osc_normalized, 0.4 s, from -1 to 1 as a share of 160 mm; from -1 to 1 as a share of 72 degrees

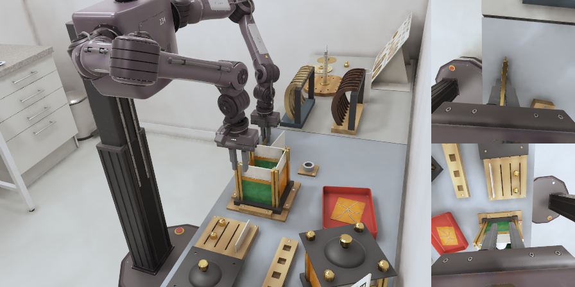R 426 -133 217, 0 1 -100, -100 1 0, 22. L 345 339 13, 0 -1 -100, 100 -2 0, 8. Base. Camera 805 -986 882, -40 75 -53, 91 40 -11

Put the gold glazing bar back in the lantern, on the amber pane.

[0.145, -0.492, -0.245, -0.007, 0.002, 0.001, 0.60, 0.000, 0.000, 0.000, 0.000, 0.000, 0.000, 1.00, 0.000, 0.000, 0.000]
